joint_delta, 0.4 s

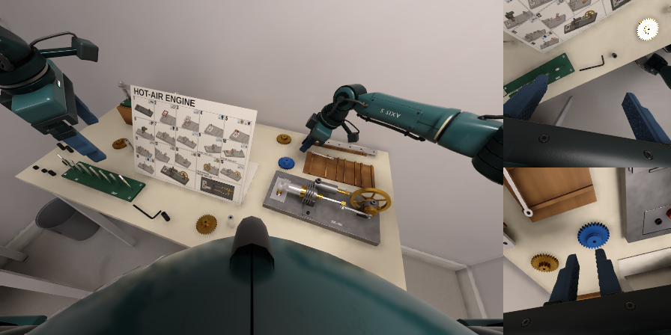R joints 77 38 -89 73 -86 63 -34, 584 -181 107, 15 32 -94, -91 41 -1, 22. L joints 79 70 -55 121 -88 106 -11, 393 309 313, 17 -1 -99, -86 -49 -15, 95. Torso joints 457. Base. Head 0 50. Camera 106 0 560, 64 0 -77, 0 -100 0

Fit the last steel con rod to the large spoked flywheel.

R454504531326554505312500 B500500500
